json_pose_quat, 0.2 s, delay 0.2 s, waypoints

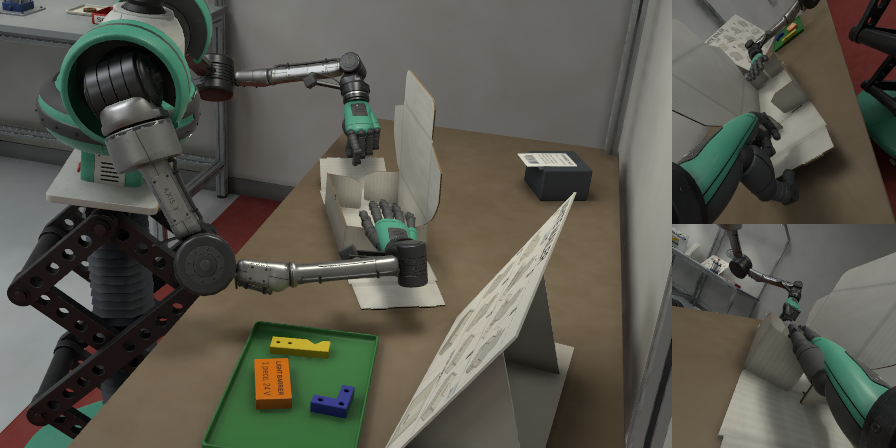R 461 -98 10, -14 58 -80, 5 81 58, 27, tips 48 107 73, 27 143 97, 5 153 102, -18 145 98, -41 122 83. L 441 262 49, 1 -10 -100, -13 99 -10, 31, tips 15 -15 107, 16 -79 108, 6 -44 74, -10 -40 66, -21 -39 60. Base. Camera 294 -1464 748, 6 90 -44, 100 -5 4
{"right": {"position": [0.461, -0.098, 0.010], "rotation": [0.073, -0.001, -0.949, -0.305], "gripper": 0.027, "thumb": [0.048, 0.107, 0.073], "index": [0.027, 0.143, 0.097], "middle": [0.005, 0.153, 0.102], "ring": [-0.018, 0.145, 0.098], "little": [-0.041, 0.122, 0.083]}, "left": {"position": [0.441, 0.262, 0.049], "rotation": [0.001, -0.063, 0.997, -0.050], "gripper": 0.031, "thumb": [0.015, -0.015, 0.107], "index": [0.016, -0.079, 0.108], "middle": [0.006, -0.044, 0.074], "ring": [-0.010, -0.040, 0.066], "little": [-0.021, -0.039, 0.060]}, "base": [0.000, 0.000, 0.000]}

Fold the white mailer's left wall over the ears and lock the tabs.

{"right": {"position": [0.461, -0.096, -0.006], "rotation": [0.077, -0.004, -0.950, -0.302], "gripper": 0.030, "thumb": [0.048, 0.105, 0.076], "ring": [-0.017, 0.144, 0.098], "little": [-0.040, 0.123, 0.082]}, "left": {"position": [0.445, 0.229, 0.066], "rotation": [-0.003, -0.064, 0.996, -0.053], "gripper": 0.025, "thumb": [0.014, -0.020, 0.104], "index": [0.015, -0.079, 0.108], "little": [-0.021, -0.039, 0.059]}}
